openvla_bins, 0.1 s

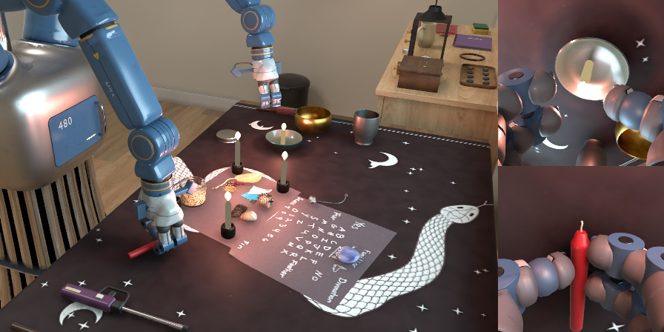R -174 146 1020, -2 88 47, 65 37 -66, 7, tips 0 -16 107, 15 13 109, -15 14 110. L 52 -177 1400, 13 94 30, -14 -28 95, 30, tips 0 27 108, 15 -25 109, -15 -26 110. Camera 640, 2 -88 -48

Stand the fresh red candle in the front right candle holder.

128 131 130 128 128 128 0 128 128 128 128 128 128 128 128 128 128 128 128 128 128 128 66 128 128 128 128 128 128 128 128 128
